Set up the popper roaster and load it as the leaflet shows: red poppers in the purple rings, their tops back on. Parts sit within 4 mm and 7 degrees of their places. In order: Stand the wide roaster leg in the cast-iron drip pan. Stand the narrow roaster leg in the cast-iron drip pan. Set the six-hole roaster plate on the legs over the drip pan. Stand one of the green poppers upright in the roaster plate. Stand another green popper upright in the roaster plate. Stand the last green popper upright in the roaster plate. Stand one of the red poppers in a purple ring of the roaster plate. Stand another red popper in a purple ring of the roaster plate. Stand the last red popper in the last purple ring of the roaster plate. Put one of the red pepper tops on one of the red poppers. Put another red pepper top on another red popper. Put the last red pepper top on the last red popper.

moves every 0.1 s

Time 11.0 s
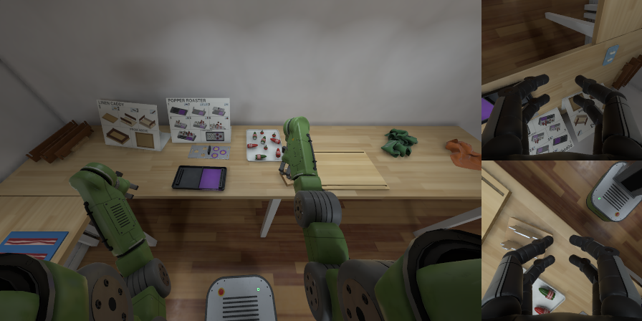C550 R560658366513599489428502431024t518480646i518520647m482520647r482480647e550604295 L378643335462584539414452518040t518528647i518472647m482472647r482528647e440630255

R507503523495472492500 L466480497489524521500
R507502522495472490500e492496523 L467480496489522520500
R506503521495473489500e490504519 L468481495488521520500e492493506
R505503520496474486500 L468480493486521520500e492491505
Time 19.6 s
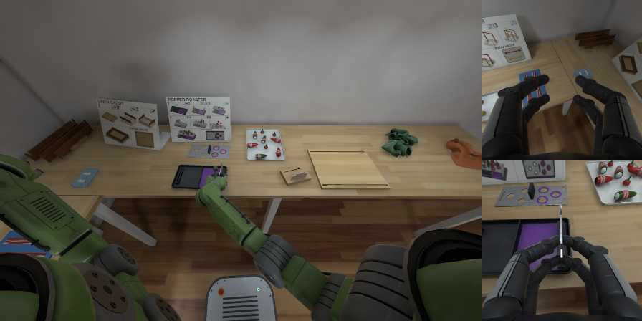C550 R472678371504564577600500495000t518493645i518506646m482506646r482493646e525628269 L326606317424558531538500593040t518528647i518472647m482472647r482528647e424613260

hold
R501499499
hold
R501501499
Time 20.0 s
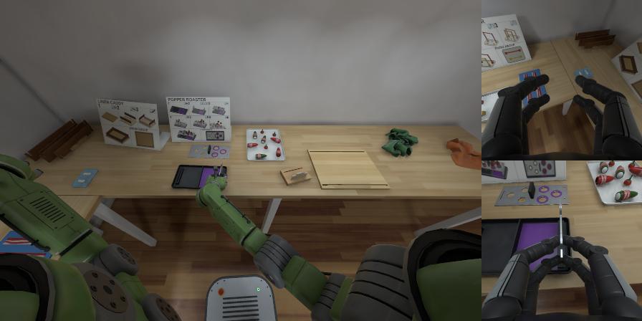C550 R472678371503564576600500496000t518493645i518506646m482506646r482493646e525628269 L326605317424558531538500593040t518528647i518472647m482472647r482528647e424613260

R501503500500500499500
R501505501
R500505501500500499500
R501506500500500499500
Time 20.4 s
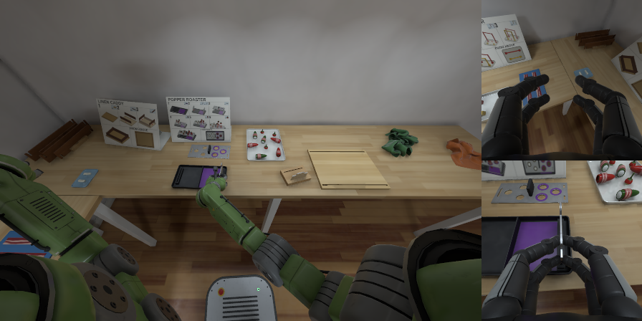C550 R472681372505565576600498496000t518493645i518506646m482506646r482493646e524628270 L326606317424558531538500593040t518528647i518472647m482472647r482528647e424613260

R501504499
R501505498
R501505498
R501505499
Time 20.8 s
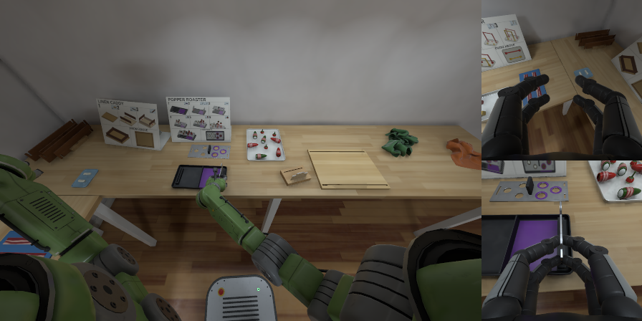C550 R472683372505564576600498496000t518493645i518506646m482506646r482493646e524629270 L326605317424558531538500593040t518528647i518472647m482472647r482528647e424613260

R501506499m500459467r500543467
R501505499
R501505499
R501504499
